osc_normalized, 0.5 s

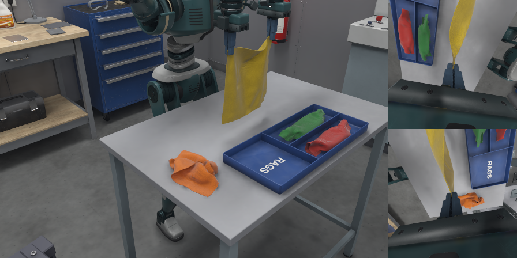R 448 -209 320, -1 0 -100, 100 -1 -1, 2. L 444 17 324, 1 -1 -100, -100 1 -1, 2. Base. Camera 1202 -1047 665, -65 58 -49, 67 74 -2

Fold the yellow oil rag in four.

[0.000, 0.000, 0.000, 0.000, 0.000, 0.000, 1.00, 0.000, 0.000, 0.000, 0.000, 0.000, 0.000, 1.00, -0.064, -0.270, 0.000]
